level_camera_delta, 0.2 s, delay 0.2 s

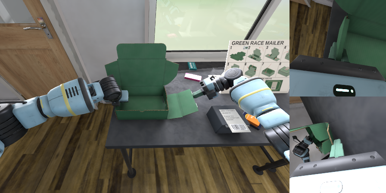R 251 458 437, -78 62 0, 62 78 -1, 0. L -135 482 430, 0 88 48, 100 0 1, 9. Base. Head 0 46. Camera 507, 0 72 70, 100 0 0

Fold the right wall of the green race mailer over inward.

R494491500500500500501 L501501500500500503495 B500500500 E500500
